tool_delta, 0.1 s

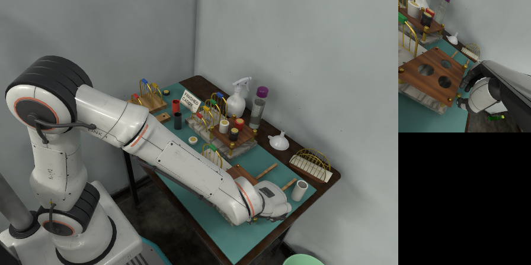R 215 751 429, 5 100 3, 78 -6 62, 28, tips 21 42 177, 33 91 178, 9 91 178, -14 57 94, -31 55 85. Base. Camera 808, 3 69 73, 100 -5 0

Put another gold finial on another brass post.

R500500513500500500495t500503500i500498500m500498500r499500500l501500500 B500500500
